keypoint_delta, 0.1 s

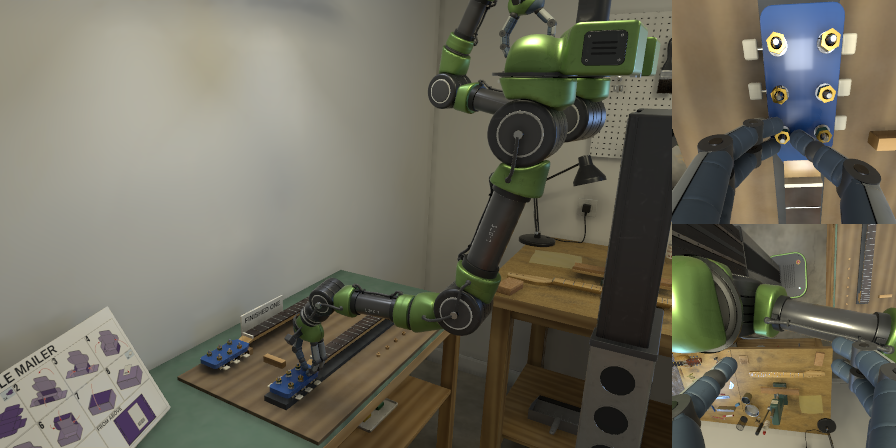R 504 -75 1456, 12 98 -13, -83 17 54, 90, tips 0 -54 146, 12 53 147, -12 53 147. L -67 745 1247, 1 100 0, -75 0 67, 7, tips 0 14 145, 12 -9 147, -12 -10 147. Base. Camera 1672, 0 27 96, 100 -1 0

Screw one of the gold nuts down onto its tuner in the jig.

R500500500503499498496501503t500500500i500500500m500500500 L500501501504499495494499504t500496499i500503499m500503498 B500500500
